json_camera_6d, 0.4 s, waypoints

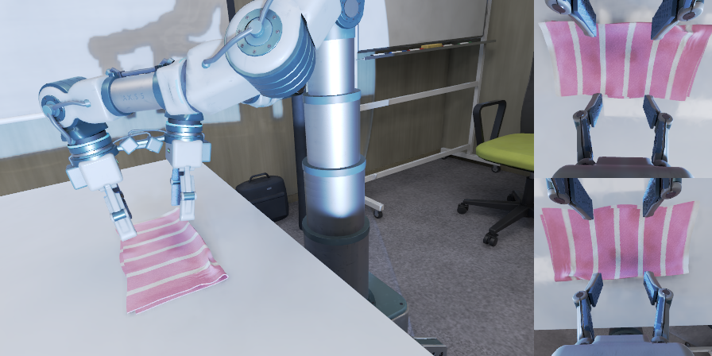R -161 55 632, -9 96 27, -45 -28 85, 66. L -251 81 590, 20 90 40, 45 28 -85, 66. Base. Camera 334, -10 -93 -36
{"right": {"position": [-0.161, 0.055, 0.632], "rotation": [-0.890, 0.040, -0.455, -0.447, -0.281, 0.849], "gripper": 0.066}, "left": {"position": [-0.251, 0.081, 0.590], "rotation": [0.871, -0.347, 0.348, 0.450, 0.277, -0.849], "gripper": 0.066}, "base": [0.000, 0.000, 0.000]}

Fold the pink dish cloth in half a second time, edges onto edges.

{"right": {"position": [-0.150, 0.107, 0.652], "rotation": [-0.889, 0.039, -0.456, -0.447, -0.280, 0.849], "gripper": 0.066}, "left": {"position": [-0.241, 0.130, 0.610], "rotation": [0.873, -0.340, 0.350, 0.451, 0.285, -0.846], "gripper": 0.066}, "base": [0.000, 0.000, 0.000]}
